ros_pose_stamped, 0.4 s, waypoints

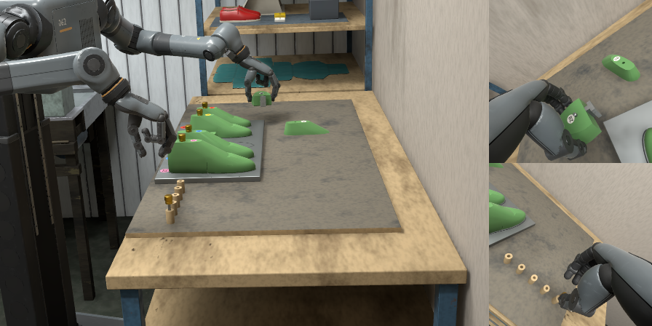R 472 -321 169, 0 0 -100, 94 35 0, 25, tips 16 26 124, 25 68 125, 6 68 124, -13 40 67. L 484 470 93, 0 0 -100, -91 -41 1, 52, tips 17 -10 124, 27 -80 125, 6 -78 124, -13 -42 58. Base. Camera 1127 -1660 634, -30 90 -32, 95 30 -4
right_pose: {position: {x: 0.4719, y: -0.3215, z: 0.1687}, orientation: {x: 0.569, y: 0.822, z: 0.001, w: 0.001}}
right_gripper: {position: 0.0254}
right_thumb: {thumb_x: 0.0164, thumb_y: 0.0262, thumb_z: 0.1236}
right_index: {index_x: 0.0254, index_y: 0.0680, index_z: 0.1248}
right_middle: {middle_x: 0.0056, middle_y: 0.0682, middle_z: 0.1241}
right_ring: {ring_x: -0.0131, ring_y: 0.0400, ring_z: 0.0666}
left_pose: {position: {x: 0.4843, y: 0.4705, z: 0.0926}, orientation: {x: 0.839, y: -0.543, z: -0.001, w: 0.003}}
left_gripper: {position: 0.0523}
left_thumb: {thumb_x: 0.0165, thumb_y: -0.0103, thumb_z: 0.1238}
left_index: {index_x: 0.0266, index_y: -0.0799, index_z: 0.1246}
left_middle: {middle_x: 0.0056, middle_y: -0.0783, middle_z: 0.1244}
left_ring: {ring_x: -0.0134, ring_y: -0.0415, ring_z: 0.0578}
base: {forward: 0.0000, left: 0.0000, turn_left: 0.000}

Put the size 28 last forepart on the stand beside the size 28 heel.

right_pose: {position: {x: 0.4723, y: -0.3208, z: 0.1694}, orientation: {x: 0.569, y: 0.822, z: 0.001, w: 0.001}}
right_gripper: {position: 0.0255}
right_thumb: {thumb_x: 0.0158, thumb_y: 0.0248, thumb_z: 0.1226}
right_index: {index_x: 0.0258, index_y: 0.0683, index_z: 0.1248}
right_middle: {middle_x: 0.0056, middle_y: 0.0688, middle_z: 0.1240}
right_ring: {ring_x: -0.0134, ring_y: 0.0399, ring_z: 0.0650}
left_pose: {position: {x: 0.4859, y: 0.3661, z: 0.1126}, orientation: {x: 0.641, y: -0.767, z: -0.002, w: 0.006}}
left_gripper: {position: 0.0377}
left_thumb: {thumb_x: 0.0185, thumb_y: -0.0302, thumb_z: 0.1217}
left_index: {index_x: 0.0256, index_y: -0.0694, index_z: 0.1235}
left_middle: {middle_x: 0.0056, middle_y: -0.0699, middle_z: 0.1224}
left_ring: {ring_x: -0.0133, ring_y: -0.0419, ring_z: 0.0573}
